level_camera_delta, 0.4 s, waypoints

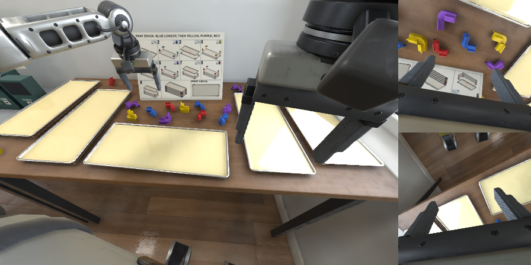R 116 156 131, 0 100 0, -95 0 31, 99. L -206 253 490, 0 97 22, -100 0 1, 99. Base. Camera 1280, 0 71 70, 100 0 0

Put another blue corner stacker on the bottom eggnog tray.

R496513552496550503424 L500541500500500500425
